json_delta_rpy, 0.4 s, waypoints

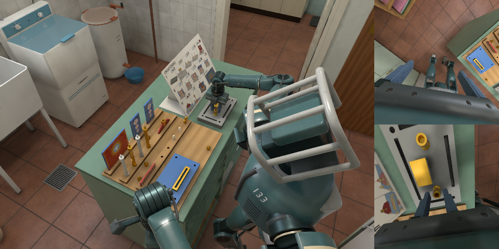R 129 -633 69, 0 -1 -100, -86 52 0, 31. L 391 145 400, 0 0 -100, 0 -100 0, 110. Base. Camera 331 391 1108, -3 -66 -75, -100 5 -1

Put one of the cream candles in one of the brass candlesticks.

{"right": {"position": {"x": 50.4, "y": 27.9, "z": 25.8}}, "left": {"position": {"x": 0.0, "y": 0.2, "z": -0.1}}}
